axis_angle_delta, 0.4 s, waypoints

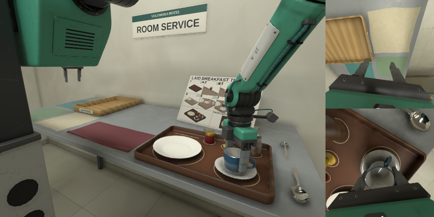R 267 -529 44, 1 -1 -100, -80 -61 0, 71. L 371 432 243, 6 25 -97, -96 26 0, 62. Base. Camera -258 -571 335, 84 49 -25, 50 -86 0

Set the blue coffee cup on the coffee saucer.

right rotation: 0.63 0.29 -0.72 0.7; gripper: 8.6
left position: 0.0 0.1 0.0; rotation: 0.72 -0.58 -0.38 0.1
base: 0.0 0.0 0.0
